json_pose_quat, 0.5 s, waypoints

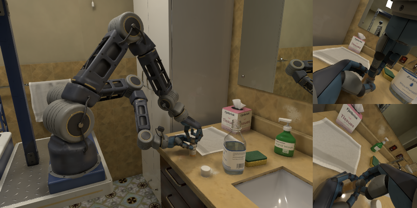R 691 -67 83, 0 0 -100, 91 -42 0, 13, tips 12 26 104, 19 52 105, 4 52 105, -8 35 47. L 691 -67 51, 52 -83 -21, -85 -53 0, 21, tips 13 -22 104, 21 -55 105, 5 -56 105, -9 -37 47. Camera 208 -820 519, 37 88 -29, 92 -39 -3
{"right": {"position": [0.691, -0.067, 0.083], "rotation": [0.000, -0.844, -0.536, -0.001], "gripper": 0.013, "thumb": [0.012, 0.026, 0.104], "index": [0.019, 0.052, 0.105], "middle": [0.004, 0.052, 0.105], "ring": [-0.008, 0.035, 0.047]}, "left": {"position": [0.691, -0.067, 0.051], "rotation": [0.305, 0.679, -0.376, 0.552], "gripper": 0.021, "thumb": [0.013, -0.022, 0.104], "index": [0.021, -0.055, 0.105], "middle": [0.005, -0.056, 0.105], "ring": [-0.009, -0.037, 0.047]}}

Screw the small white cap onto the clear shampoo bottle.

{"right": {"rotation": [0.000, -0.926, -0.377, -0.001], "gripper": 0.000, "thumb": [0.017, 0.054, 0.091], "index": [0.017, 0.035, 0.099], "middle": [0.004, 0.036, 0.097], "ring": [-0.009, 0.036, 0.047]}, "left": {"position": [0.691, -0.067, 0.049], "rotation": [0.305, 0.680, -0.376, 0.550], "gripper": 0.006, "thumb": [0.015, -0.051, 0.093], "index": [0.018, -0.040, 0.100], "middle": [0.005, -0.040, 0.098]}}
